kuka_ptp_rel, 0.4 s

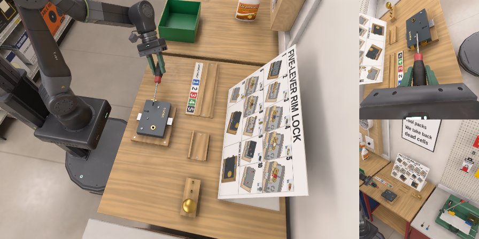R joints -48 25 98 -41 77 -14, 462 164 991, 34 -59 -73, -90 4 -44, 32. Torso joints 367. Base. Camera 681 -398 1672, -12 46 -88, 98 18 -4

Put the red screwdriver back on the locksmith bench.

PTP_REL {A1 -3.55, A2 7.22, A3 -8.23, A4 3.24, A5 3.83, A6 -26.96}
GRIP(0.2)
